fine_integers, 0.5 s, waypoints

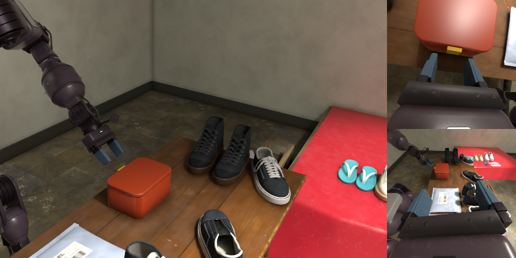R 559 -123 852, 5 99 -15, 98 -1 22, 94. L 370 465 595, 71 1 -71, 1 -100 -1, 56. Camera 1131 -380 1262, -42 79 -44, 87 49 5
55855,-12296,85247,-12360,-14794,-13144,9400,36972,46533,59522,-28937,-129,-11958,5600

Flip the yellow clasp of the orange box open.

55851,-12290,85247,-12360,-14792,-13143,9400,39163,45932,54494,-28968,-148,-12056,5600
